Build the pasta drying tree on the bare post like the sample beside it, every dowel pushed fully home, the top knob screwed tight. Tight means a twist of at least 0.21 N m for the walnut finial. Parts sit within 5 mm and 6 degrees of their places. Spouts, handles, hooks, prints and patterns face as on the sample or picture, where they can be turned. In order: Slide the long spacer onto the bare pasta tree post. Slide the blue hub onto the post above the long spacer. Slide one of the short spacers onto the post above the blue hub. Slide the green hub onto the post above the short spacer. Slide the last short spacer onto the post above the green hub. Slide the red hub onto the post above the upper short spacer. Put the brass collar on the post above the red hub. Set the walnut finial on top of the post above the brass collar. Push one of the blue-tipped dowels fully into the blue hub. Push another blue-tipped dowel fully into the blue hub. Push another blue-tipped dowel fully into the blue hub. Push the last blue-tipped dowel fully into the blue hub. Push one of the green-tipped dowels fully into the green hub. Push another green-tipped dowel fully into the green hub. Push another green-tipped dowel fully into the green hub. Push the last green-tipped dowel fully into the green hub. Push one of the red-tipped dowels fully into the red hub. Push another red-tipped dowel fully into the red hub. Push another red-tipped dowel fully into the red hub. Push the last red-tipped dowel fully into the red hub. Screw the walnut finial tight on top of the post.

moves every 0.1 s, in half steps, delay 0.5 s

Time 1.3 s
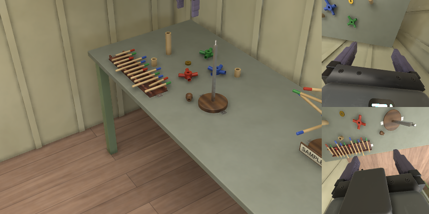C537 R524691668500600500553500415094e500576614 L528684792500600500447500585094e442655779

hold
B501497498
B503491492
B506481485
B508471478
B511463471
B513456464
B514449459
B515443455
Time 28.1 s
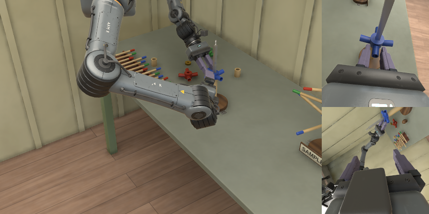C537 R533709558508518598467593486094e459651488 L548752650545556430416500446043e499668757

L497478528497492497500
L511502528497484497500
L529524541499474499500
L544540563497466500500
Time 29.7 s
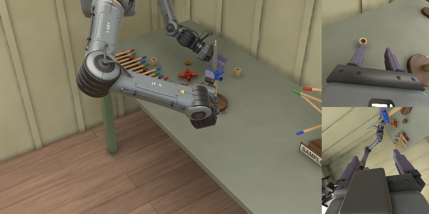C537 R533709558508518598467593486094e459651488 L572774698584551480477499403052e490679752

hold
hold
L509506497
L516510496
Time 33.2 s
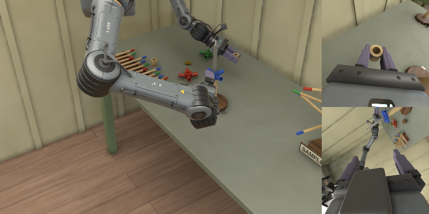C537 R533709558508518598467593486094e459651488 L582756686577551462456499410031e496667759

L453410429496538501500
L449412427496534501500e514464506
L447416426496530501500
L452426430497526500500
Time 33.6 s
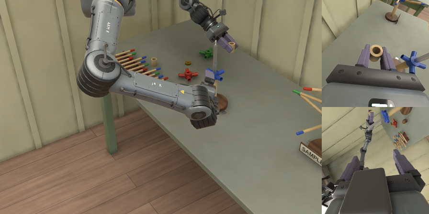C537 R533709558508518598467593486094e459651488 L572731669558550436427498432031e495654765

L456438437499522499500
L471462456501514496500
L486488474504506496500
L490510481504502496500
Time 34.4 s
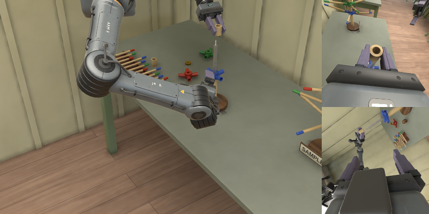C537 R533709558508518598467593486094e459651488 L554703644532549419407498462031e501646765

hold
hold
L500510500
L499524501
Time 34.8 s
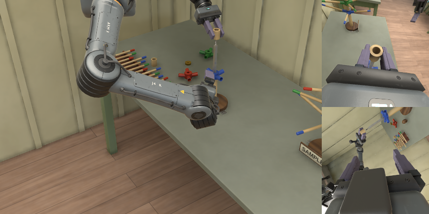C537 R533709558508518598467593486094e459651488 L553706641533550420407500462031e503648764

L497532500
L500534500
L500534500
L500538500
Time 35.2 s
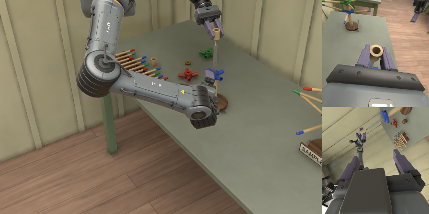C537 R533709559508518598467593486094e459651488 L553707641532550420407500462031e503648763

L500548500
L501562501e507524485
L500578500e509532480
L500590500e507542476
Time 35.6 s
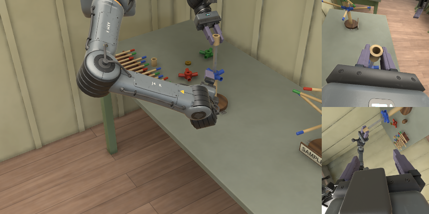C537 R533709558508518598467593486094e459651488 L553714641532550420407500462031e503652762

L500586500e506542475
R500500500 L500574500
L499552501
L500530500
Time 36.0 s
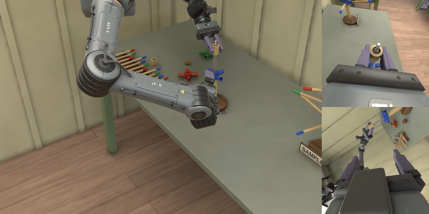C537 R533709559508518598467593486094e459651488 L553728641532550420407500462031e504658759

L500514500
L500504500
hold
hold
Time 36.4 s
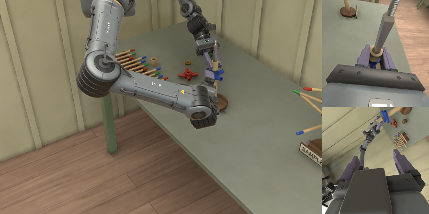C537 R533709558508518598467593486094e459651488 L553744641532550419407500462031e505666754

L499502501500500500516
L500502503
L500500503
L499500504
hold
L499496504
L494490514
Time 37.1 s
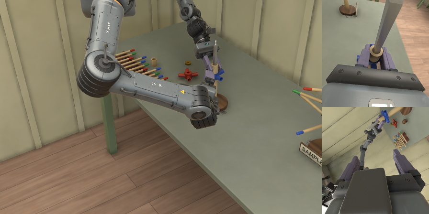C537 R533709558508518598467593486094e459651488 L553746641532549419407500462031e505666753

L488482528
L481470549
L475464569500498500500
L479478587501492501500
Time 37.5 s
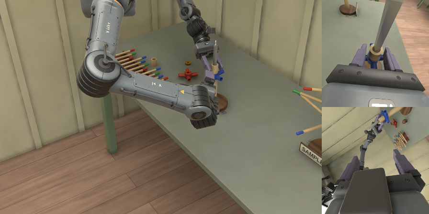C537 R533709558508518598467593486094e459651488 L552746642533550420407500462047e505666754

L484498599500486503500
L490514610500482503500
L493522619500478503500
L493526624500476503500
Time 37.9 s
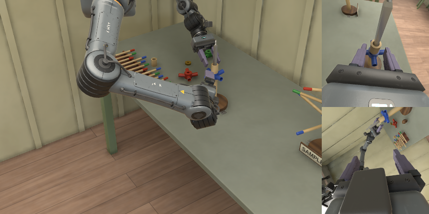C537 R533709558508518598467593486094e459651488 L549739652533550420408500462047e498659762

L491526623501478504500
L491530623503478506500
L491532623504476507500
L490536621507476510500
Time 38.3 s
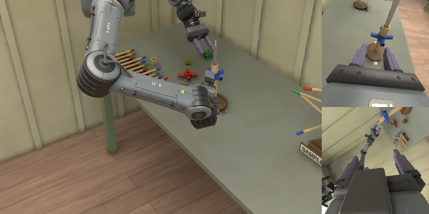C537 R533709558508518598467593486094e459651488 L546741677543551425414498449047e484651771

L488540620508476511500
L490546619508474511500e491492503
L493552619510470510500e500500500
L498558616513468510500
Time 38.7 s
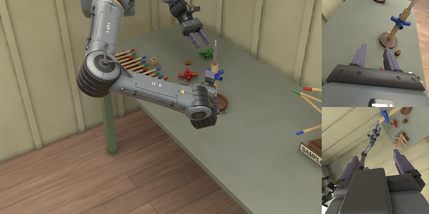C537 R533709558508518598467593486094e459651488 L544748704553555435424496435047e474645774

L500564612513466510500
L503566600513468507500
L506566584513472507500
L511556548508482506500
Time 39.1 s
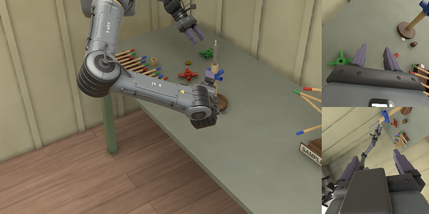C537 R533709559508518598467593486094e459651488 L541758731560563450439494421047e471643775

L512542516504492501500
L507522502
hold
hold
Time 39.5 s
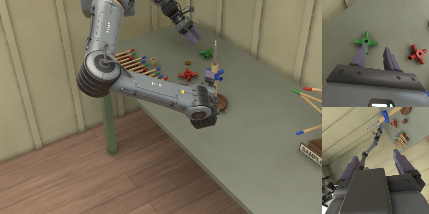C537 R533709559508518598467593486094e459651488 L542772754564571471460499408047e474650773

hold
L507512496
L513524493
L517532492
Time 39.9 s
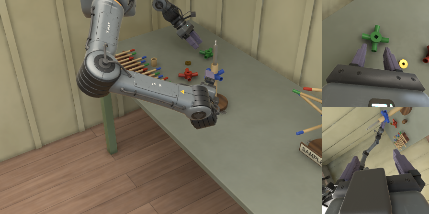C537 R533709558508518598467593486094e459651488 L543778756565572474463500407047e476655771

L517534492
L516532493
L514528495
L509516497
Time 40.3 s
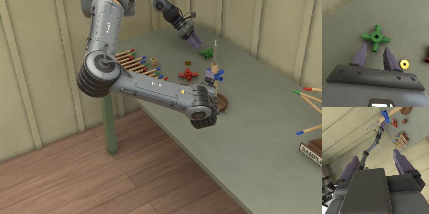C537 R533709559508518598467593486094e459651488 L545780755565572474463500407047e477658770

hold
hold
hold
L500500500500500500460
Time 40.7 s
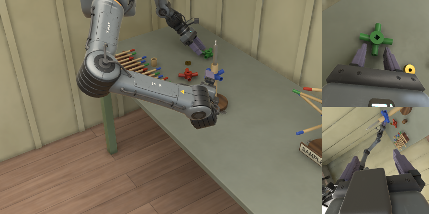C537 R533709558508518598467593486094e459651488 L548787754565572474463500407047e481665765

L500500500500500500460
L500500500500500500460
hold
L500500500500500500460
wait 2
